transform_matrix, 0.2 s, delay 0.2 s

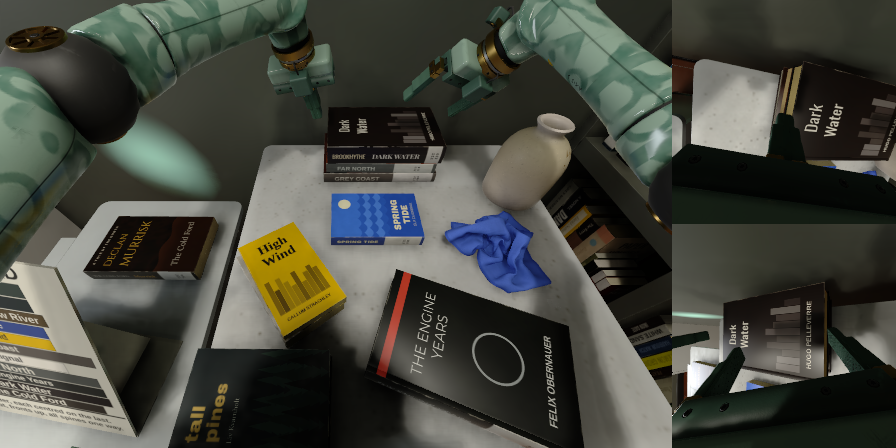R 780 -100 911, 35 51 -79, 35 -85 -39, 110. L 758 134 884, 27 -17 -95, 11 -97 20, 0. Base. Head 9 52. Camera 223 11 1191, 61 9 -78, 15 -99 0
right matrix: 0.871 0.346 0.350 0.780 0.136 -0.852 0.505 -0.100 0.473 -0.392 -0.789 0.911; gripper: 0.110
left matrix: 0.958 0.105 0.267 0.758 0.154 -0.974 -0.167 0.134 0.242 0.201 -0.949 0.884; gripper: 0.000
base: 0.000 0.000 0.000
head: 0.150 0.900

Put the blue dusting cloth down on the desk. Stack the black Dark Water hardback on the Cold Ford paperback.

right matrix: 0.869 0.353 0.346 0.775 0.143 -0.849 0.508 -0.101 0.473 -0.392 -0.789 0.883
left matrix: 0.958 0.105 0.267 0.756 0.153 -0.974 -0.167 0.137 0.242 0.201 -0.949 0.855
